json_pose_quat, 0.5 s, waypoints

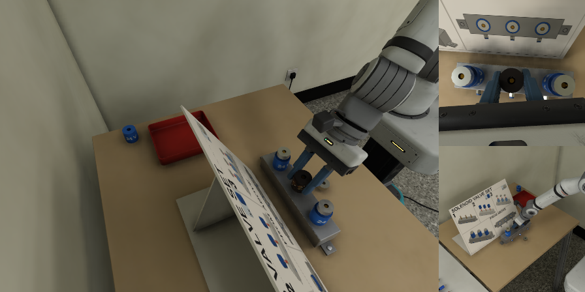R 581 139 75, 49 6 -87, 13 -99 0, 33. Base. Camera 854 316 514, -28 -58 -76, -90 43 1
{"arm": {"position": [0.581, 0.139, 0.075], "rotation": [0.015, -0.965, -0.063, -0.252], "gripper": 0.033}, "base": [0.000, 0.000, 0.000]}

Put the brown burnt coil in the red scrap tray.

{"arm": {"position": [0.581, 0.117, 0.135], "rotation": [0.015, -0.966, -0.063, -0.250], "gripper": 0.001}}
